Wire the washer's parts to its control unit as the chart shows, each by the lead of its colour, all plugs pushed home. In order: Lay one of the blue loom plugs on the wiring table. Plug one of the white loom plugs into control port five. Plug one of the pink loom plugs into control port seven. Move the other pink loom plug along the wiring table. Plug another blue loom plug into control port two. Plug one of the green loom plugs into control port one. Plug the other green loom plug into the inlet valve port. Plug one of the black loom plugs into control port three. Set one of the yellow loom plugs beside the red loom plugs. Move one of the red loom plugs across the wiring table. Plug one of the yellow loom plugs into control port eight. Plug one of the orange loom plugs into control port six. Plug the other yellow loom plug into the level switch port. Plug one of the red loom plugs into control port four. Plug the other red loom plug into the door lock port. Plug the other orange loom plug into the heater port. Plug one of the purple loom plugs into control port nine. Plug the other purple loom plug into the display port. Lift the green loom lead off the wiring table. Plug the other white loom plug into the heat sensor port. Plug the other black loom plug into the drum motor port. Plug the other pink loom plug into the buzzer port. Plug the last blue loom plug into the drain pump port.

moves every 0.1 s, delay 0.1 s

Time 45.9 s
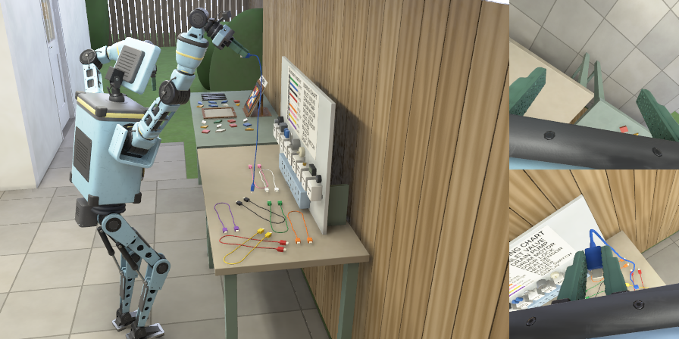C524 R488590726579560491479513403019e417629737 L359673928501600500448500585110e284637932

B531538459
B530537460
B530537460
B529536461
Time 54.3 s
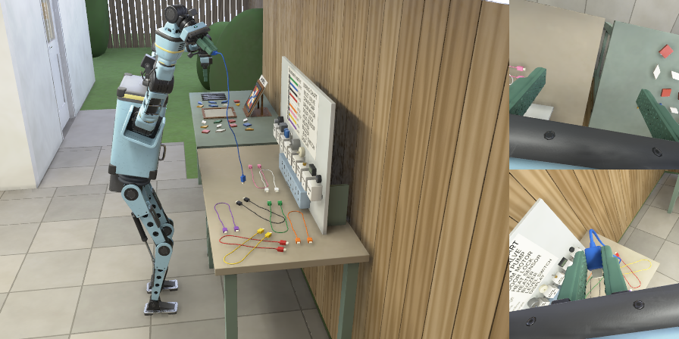C524 R458590739568560458440513421019e398629778 L426674977501600500488500599110e359637999

hold
hold
hold
hold
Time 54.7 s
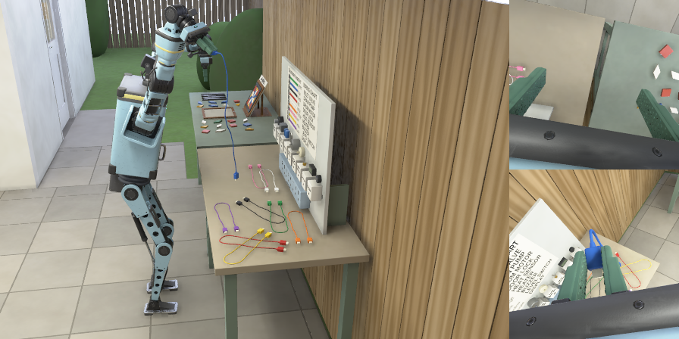C524 R458590739568560458440513421019e398629778 L426674977501600500488500599110e359637999

hold
hold
hold
hold
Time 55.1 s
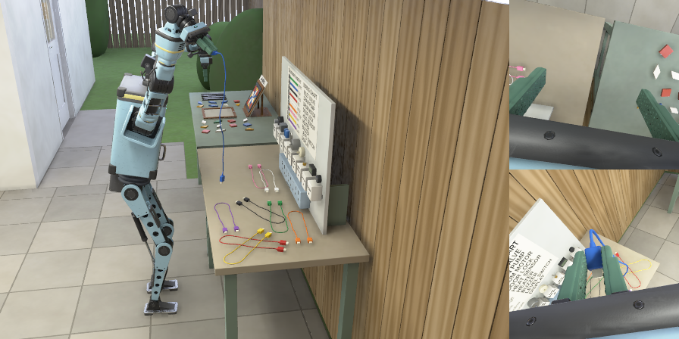C524 R458590739568560458440513421019e398629778 L426674977501600500488500599110e359637999

hold
hold
hold
hold
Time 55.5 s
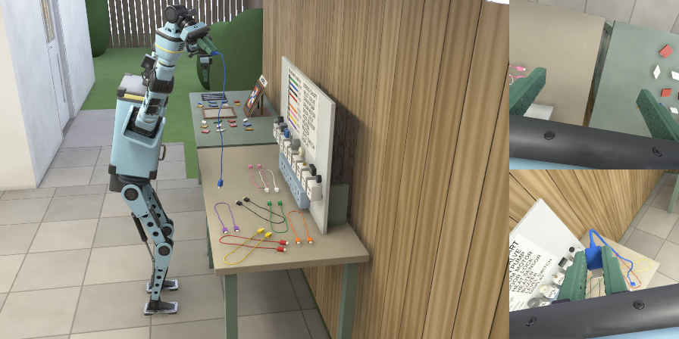C524 R458590739568560458440513421019e398629778 L426674977501600500488500599110e359637999

hold
hold
hold
hold
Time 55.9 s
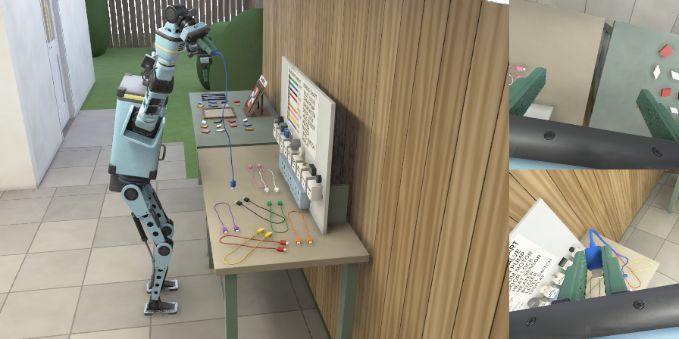C524 R458590739568560458440513421019e398629778 L426674977501600500488500599110e359637999

hold
hold
hold
hold
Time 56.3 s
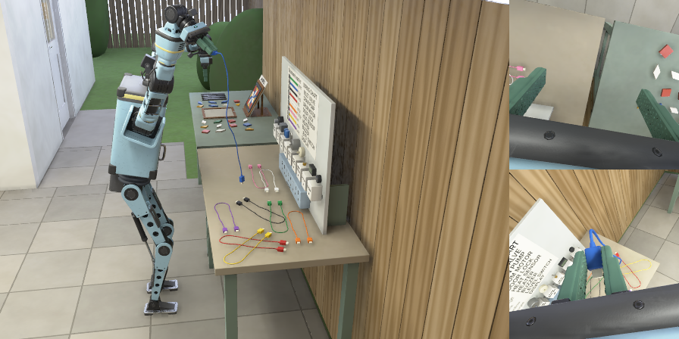C524 R458590739568560458440513421019e398629778 L426674977501600500488500599110e359637999

hold
hold
hold
hold
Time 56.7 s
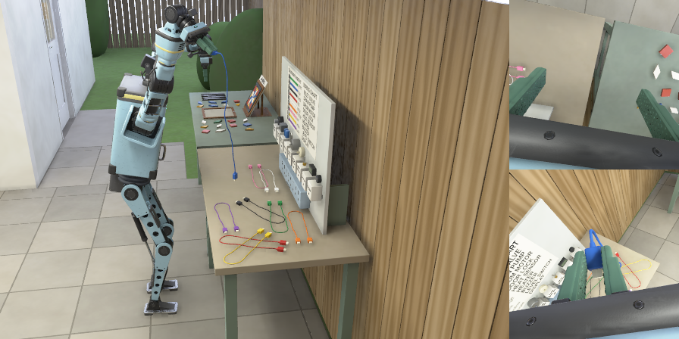C524 R458590739568560458440513421019e398629778 L426674977501600500488500599110e359637999

hold
hold
hold
hold
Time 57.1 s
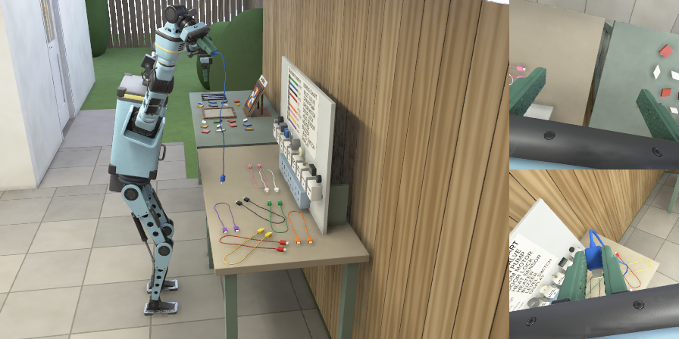C524 R458590739568560458440513421019e398629778 L426674977501600500488500599110e359637999

hold
hold
hold
hold
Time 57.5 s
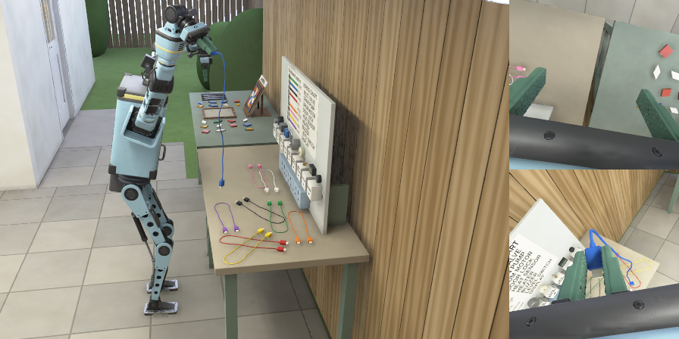C524 R458590739568560458440513421019e398629778 L426674977501600500488500599110e359637999

hold
hold
hold
hold
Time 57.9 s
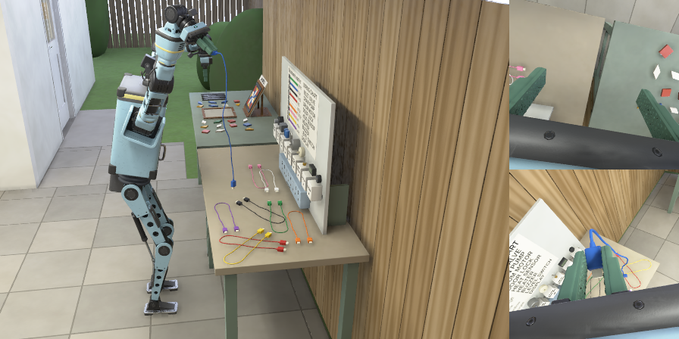C524 R458590739568560458440513421019e398629778 L426674977501600500488500599110e359637999

hold
hold
hold
hold
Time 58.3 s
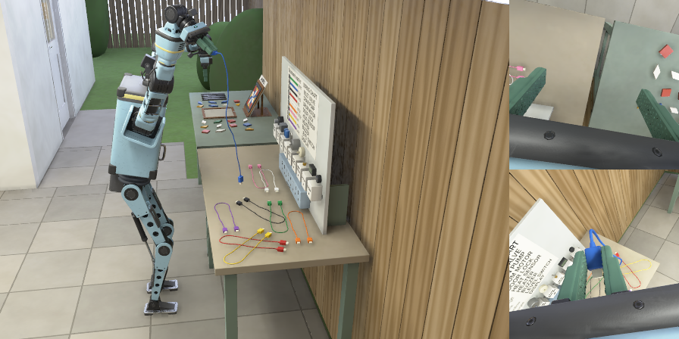C524 R458590739568560458440513421019e398629778 L426674977501600500488500599110e359637999

hold
hold
hold
hold
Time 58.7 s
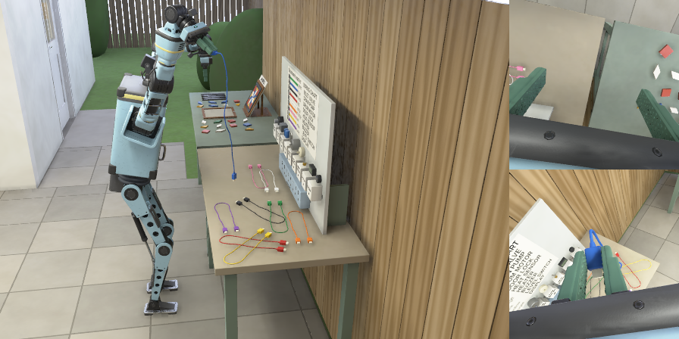C524 R458590739568560458440513421019e398629778 L426674977501600500488500599110e359637999

hold
hold
hold
hold
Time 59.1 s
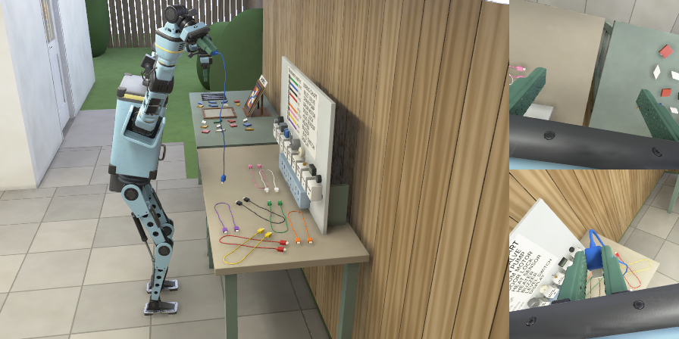C524 R458590739568560458440513421019e398629778 L426674977501600500488500599110e359637999

hold
hold
hold
hold
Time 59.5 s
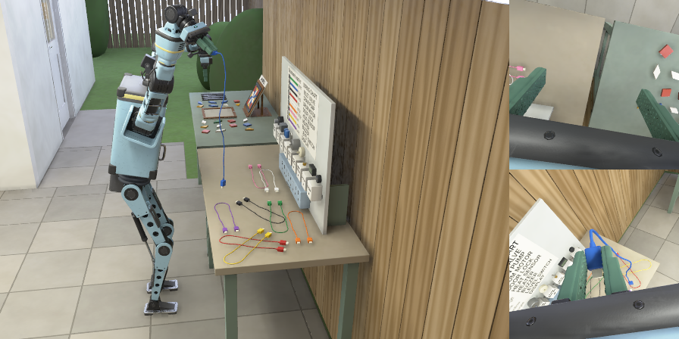C524 R458590739568560458440513421019e398629778 L426674977501600500488500599110e359637999

hold
hold
hold
hold
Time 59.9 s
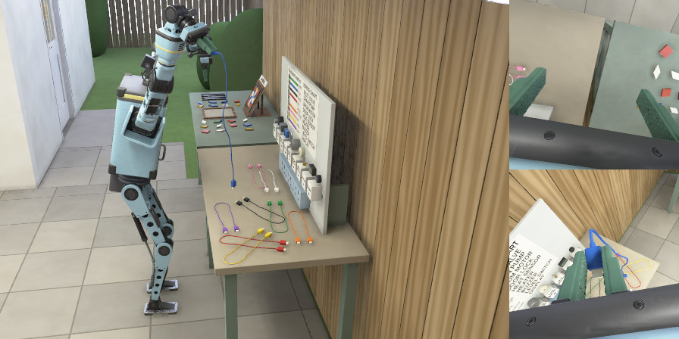C524 R458590739568560458440513421019e398629778 L426674977501600500488500599110e359637999

hold
hold
hold
hold
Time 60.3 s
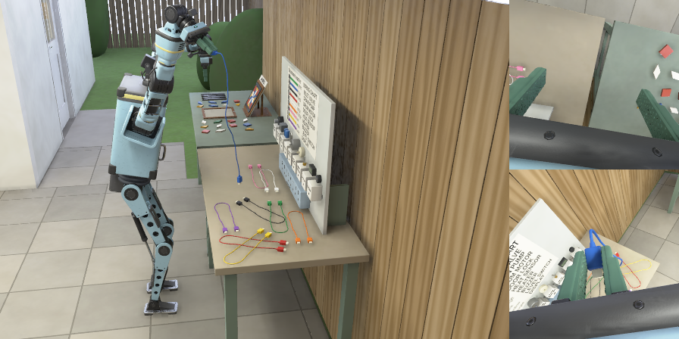C524 R458590739568560458440513421019e398629778 L426674977501600500488500599110e359637999

hold
hold
hold
hold
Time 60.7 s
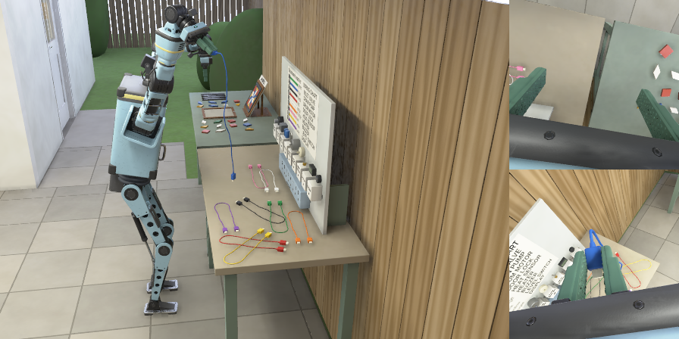C524 R458590739568560458440513421019e398629778 L426674977501600500488500599110e359637999

hold
hold
hold
hold
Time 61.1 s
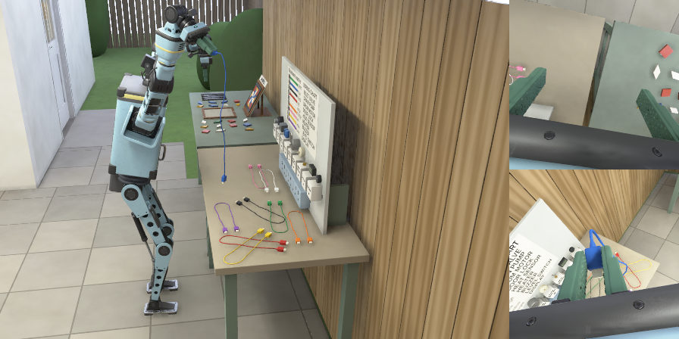C524 R458590739568560458440513421019e398629778 L426674977501600500488500599110e359637999

hold
hold
hold
hold
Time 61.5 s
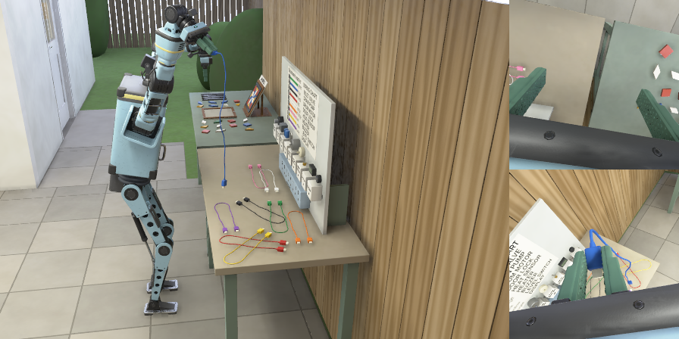C524 R458590739568560458440513421019e398629778 L426674977501600500488500599110e359637999

hold
hold
hold
hold
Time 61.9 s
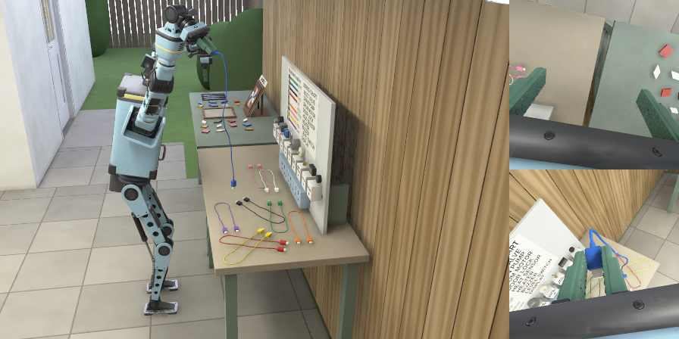C524 R458590739568560458440513421019e398629778 L426674977501600500488500599110e359637999

hold
hold
hold
hold
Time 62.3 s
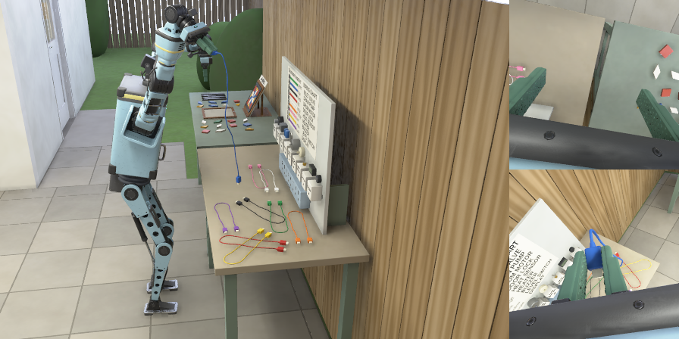C524 R458590739568560458440513421019e398629778 L426674977501600500488500599110e359637999

hold
hold
R504503511499497500500
R508507523499494499500
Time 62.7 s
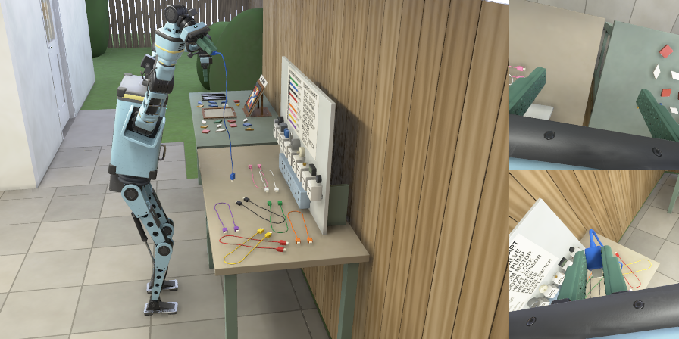C524 R458590741569560459441513420019e398630777 L426673977501600500488500599110e359637999

R512511534498490498500
R514514543498487498500e507521481
R515517549498486499500e506519484
R515518553498485499500e509518489
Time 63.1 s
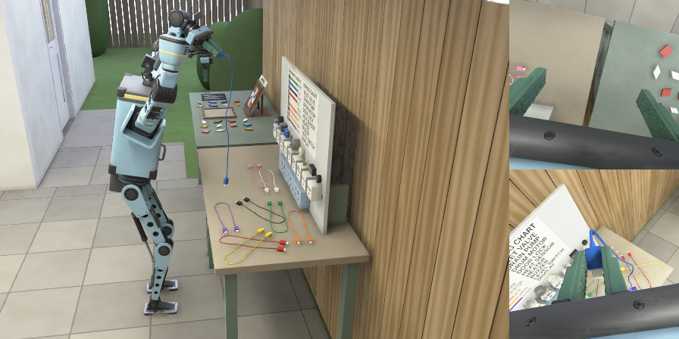C524 R464596758576557469455511411019e402639769 L426674976501600500488500599110e359637999

R515517554497484499500
R517518554497484499500
R516517554498484498500
R515518554498484498500
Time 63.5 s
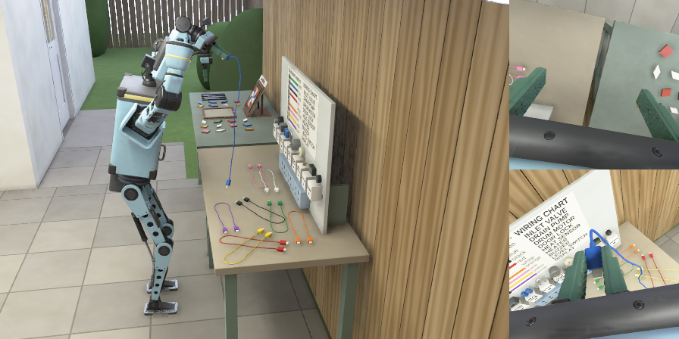C524 R471604781583553484477507403019e408646767 L426673977501600500488500599110e359637999

R514517553498484499500
R513516554497484499500
R512516555498485498500
R511515555498485498500
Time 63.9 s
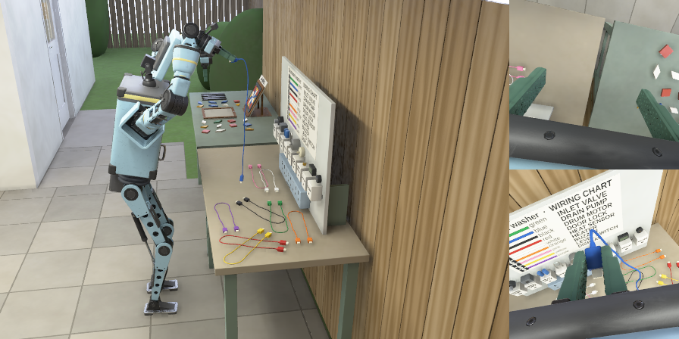C524 R477611803586551501499503400019e414650769 L426673977501600500488500599110e359637999

R509515554499484499500
R507514553499485499500e512504509
R506513553499485499500e511502510
R504512553499485499500
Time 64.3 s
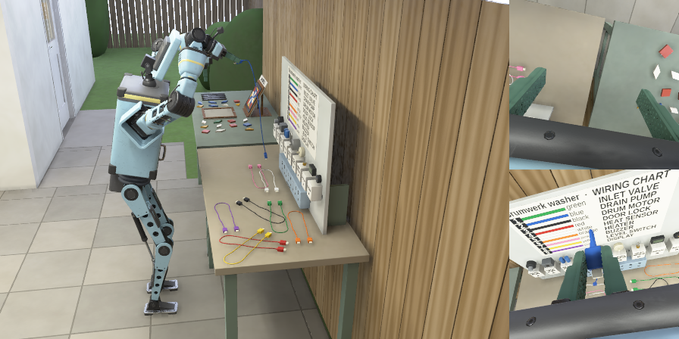C524 R480617827585550519522501402019e420652773 L426673977501600500488500599110e359637999

R502512552500485499500
R501512552501485499500
R500512552501485499500
R500510551500486499500
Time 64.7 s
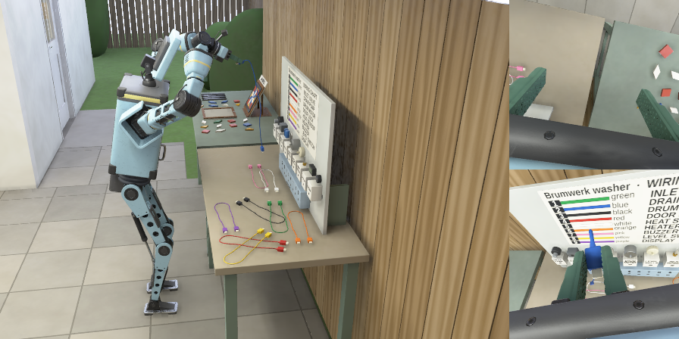C524 R481622849579549538543500410019e426653780 L426674977501600500488500599110e359637999

R499510551500486499500
R499510550501486499500
R499510549501486499500
R498508547501486499500
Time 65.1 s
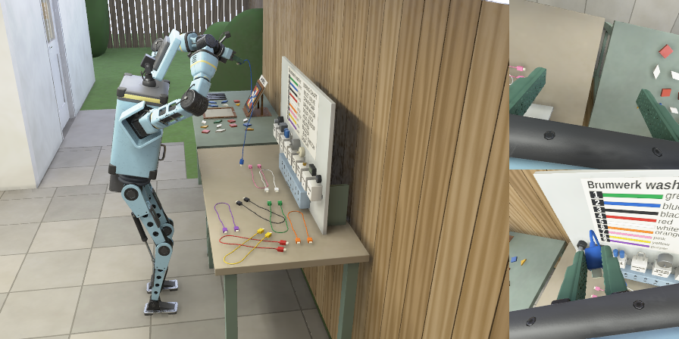C524 R481627872570548553561500421019e433655789 L426674977501600500488500599110e359637999

R497507547501486499500
R497507547500486500500
R497506545500487500500
R497506543501487499500
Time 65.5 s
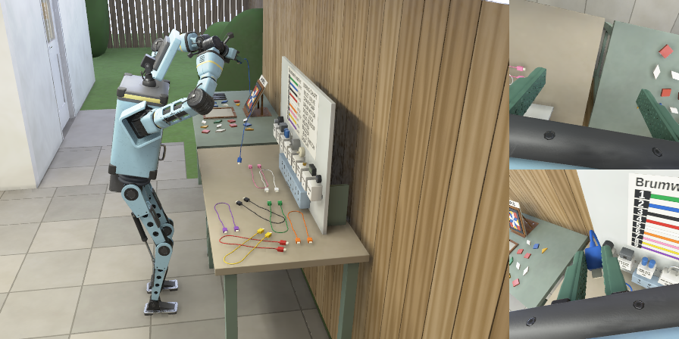C524 R480630892557548567576500435019e438657801 L426673977501600500488500599110e359637999

R496506542501487499500
R496505541501488500500
R496504540501488500500
R496504539500488499500
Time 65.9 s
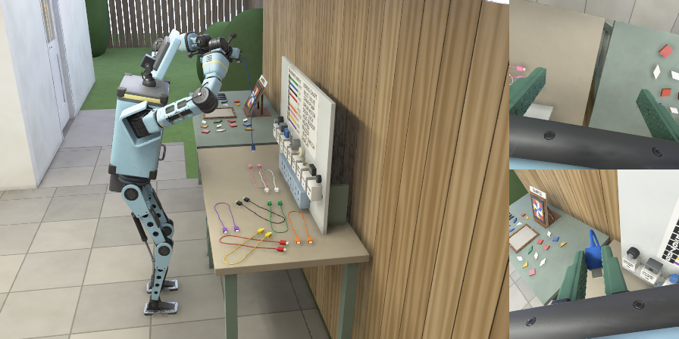C524 R479632910544547577587501451019e442659813 L426673977501600500488500599110e359637999

R496504538500488499500
R496504537501488500500
R496504537501488500500
R496503536501489500500
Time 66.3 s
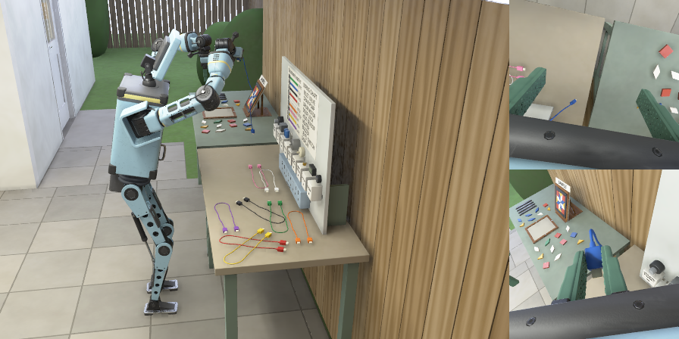C524 R477633926529546584595500468019e443660827 L426674977501600500488500599110e359637999

R495504536500489499500
R495506535500489499500
R496509531501490500500
R497512525501492500500
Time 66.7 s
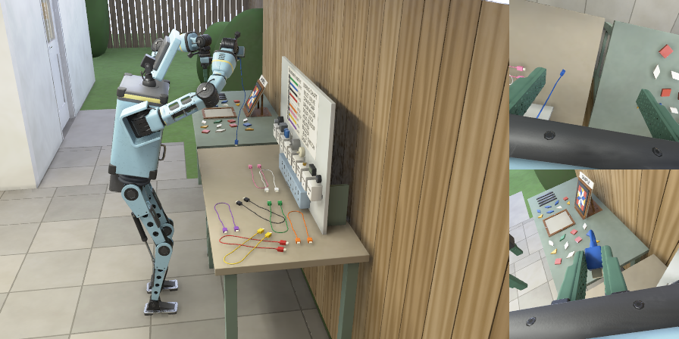C524 R475636942514546588599500484019e441661841 L426674977501600500488500599110e359637999

R499509514500496500500
hold
R499499500
hold
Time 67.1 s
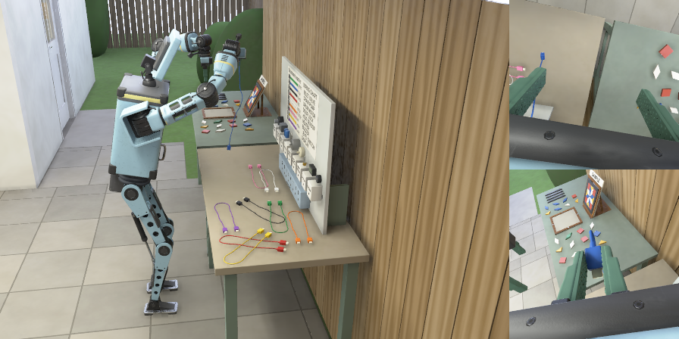C524 R475638945511546588599500487019e441662844 L426673977501600500488500599110e359637999

hold
hold
R500510503500499500500
R499520505500498500500
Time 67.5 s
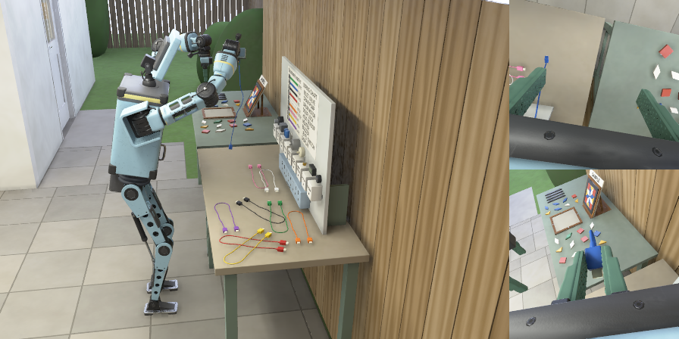C524 R475640946511546588599500488019e441662844 L426673977501600500488500599110e359637999

R500525502
R500526496500499500500
R500529488499499500500
R498532482498499501500
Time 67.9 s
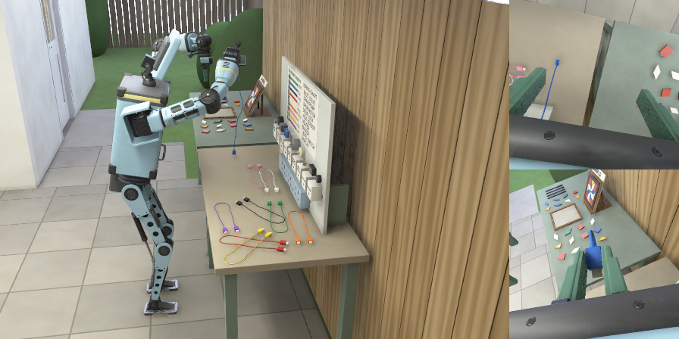C524 R475652944510546588599500489019e445671839 L426674977501600500488500599110e359637999

R498532476497500501500
R498533473497500500500
R497533472497500500500
R497533472497499501500
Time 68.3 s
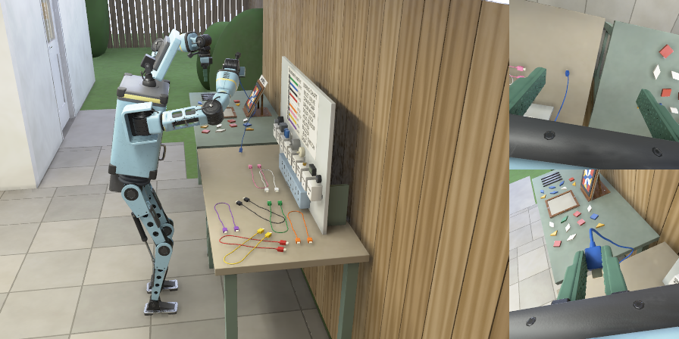C524 R474666933510550586599500489019e449681825 L426674977501600500488500599110e359637999

R497533472496499501500
R497533471
R497533471497500500500
R498533471496500501500
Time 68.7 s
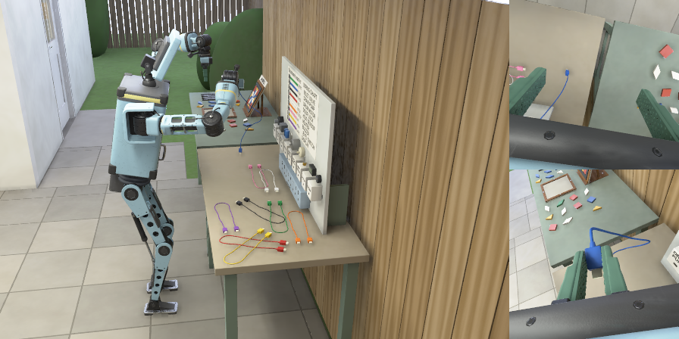C524 R472680921509554584599500489019e448691811 L426674977501600500488500599110e359637999

R498533471
R498535470497500500500
R497535469497500500500
R497535467497499500500
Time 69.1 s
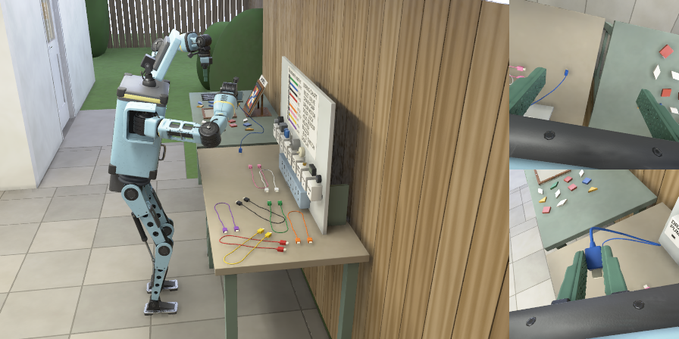C524 R471695908509557581599500489019e445700798 L426674977501600500488500599110e359637999

R497536467498499501500
R497535468498500501500
R497535468497500500500
R497536467497500500500
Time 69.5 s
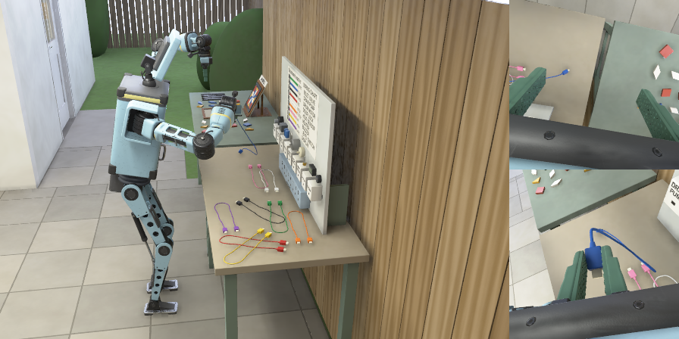C524 R469711893509560579599500489019e438708784 L426674977501600500488500599110e359637999

R497536467
R497536467498500501500
R497535467497500500500e478507473
R497535468497500500500e477504474
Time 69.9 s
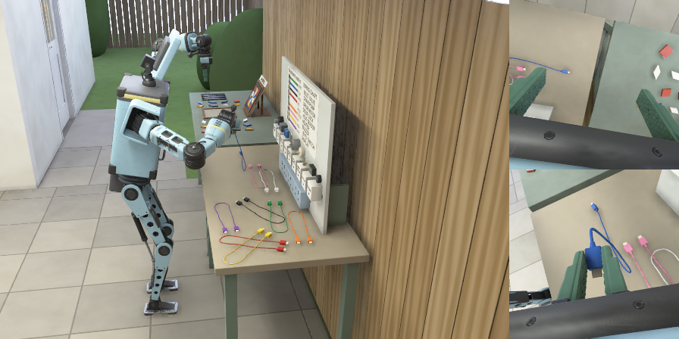C524 R468726879509563577599500489019e428714772 L426674977501600500488500599110e359637999

R497536468497500500500
R497536468
R497536467498500501500
R498535467497500501500
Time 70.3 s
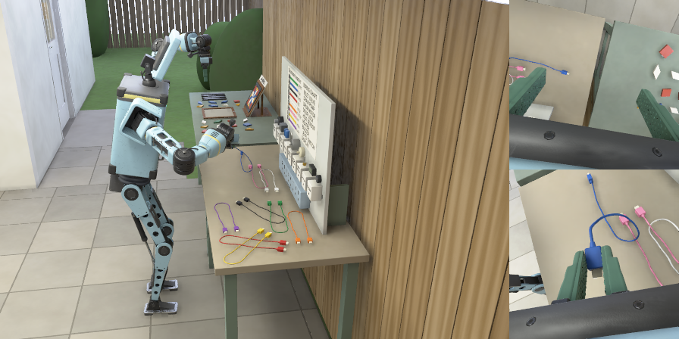C524 R466742865508565575599500489019e417716762 L426674977501600500488500599110e359637999

R497535467497500500500
R497536467497500500500
R497536467497500500500
R497536467
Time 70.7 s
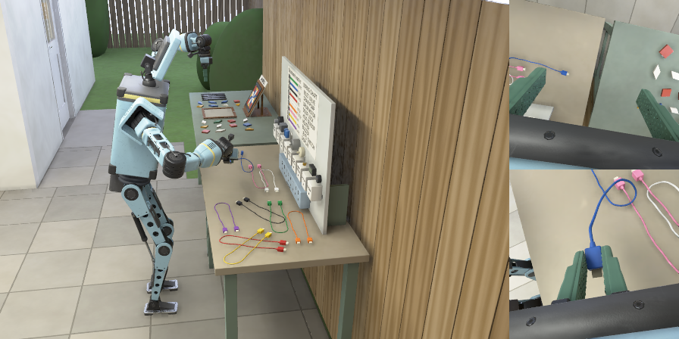C524 R465757851508568573599500490019e407716755 L426674977501600500488500599110e359637999

R497535468498500501500
R497535468497500501500
R497532472
R498529476498500500500
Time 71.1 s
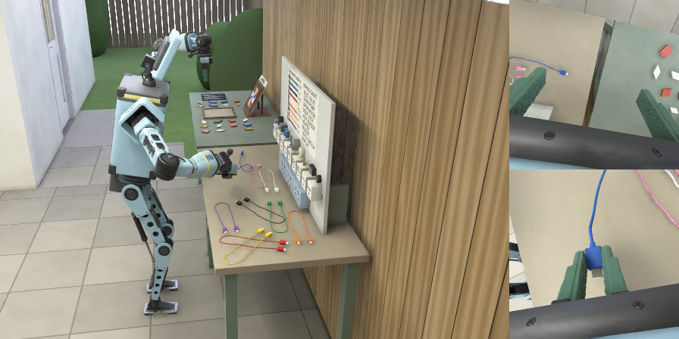C524 R463772837507570571599500490019e401717752 L426674977501600500488500599110e359637999

R498525482
R499522485
R499518488
R499514491
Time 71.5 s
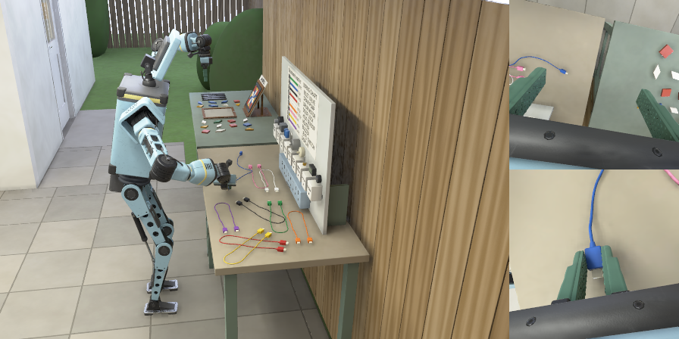C524 R463782830507571570599500490019e398718751 L426674977501600500488500599110e359637999

R499508495
hold
hold
hold
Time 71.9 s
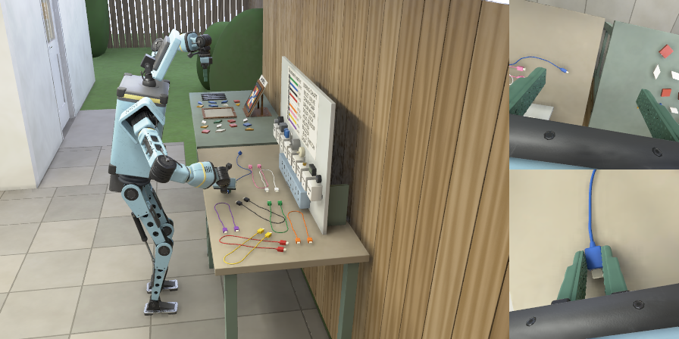C524 R462784829507571570599500490019e398719751 L426673977501600500488500599110e359637999

R500500500500500500511
hold
hold
hold
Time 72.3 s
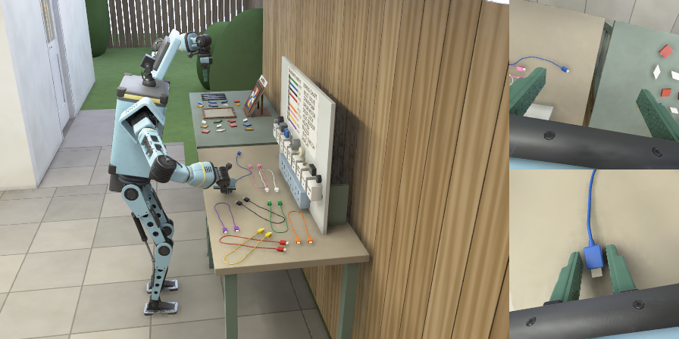C524 R462784829507571570599500490030e398719751 L426674977501600500488500599110e359637999

R500494499
R500485498
R500477497
R500472496
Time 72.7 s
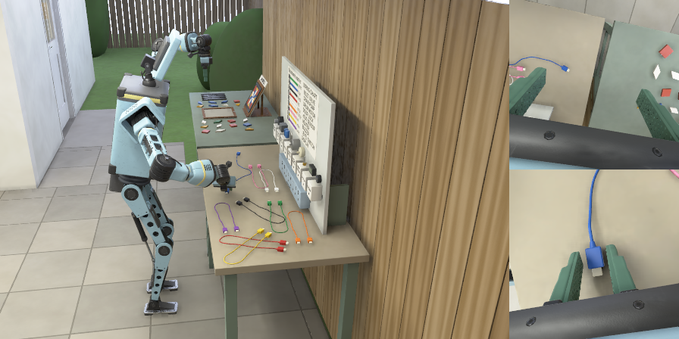C524 R462778828507571570599500490030e397716750 L426674977501600500488500599110e359637999

R500468495500499500500
R500467496498497499500
R500466497495493498500
R500466499491487497500
